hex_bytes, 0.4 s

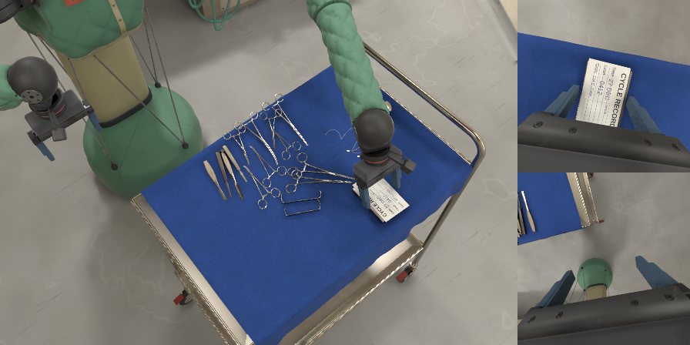R -471 932 636, 0 100 0, -79 0 -62, 110. L 243 1129 585, 19 94 -28, -82 0 -57, 87. Camera 2029, -5 86 50, 100 5 0

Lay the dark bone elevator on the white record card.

8057FE8038008007FF00082981A7567FF7F7801369
